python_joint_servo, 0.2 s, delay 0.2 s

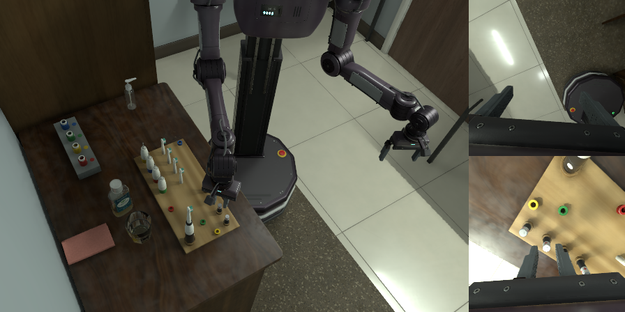R joints 18 -2 -7 71 8 -88 20, 540 -176 76, 0 0 -100, -35 -94 0, 28. L joints 0 0 37 96 1 -97 -38, 375 458 105, 0 0 -100, 0 -100 0, 110. Torso joints 843. Base. Camera 1217 -239 1256, -59 8 -80, 4 100 7
right.servo_j([0.306, -0.039, -0.118, 1.242, 0.140, -1.545, 0.346])
right.gripper.move(0.028)
left.servo_j([0.003, 0.004, 0.652, 1.683, 0.016, -1.687, -0.668])
left.gripper.move(0.110)
torso.move(0.843)
base.move(0.000, 0.000, 0.000)

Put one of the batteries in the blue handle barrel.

right.servo_j([0.310, -0.045, -0.113, 1.195, 0.138, -1.502, 0.346])
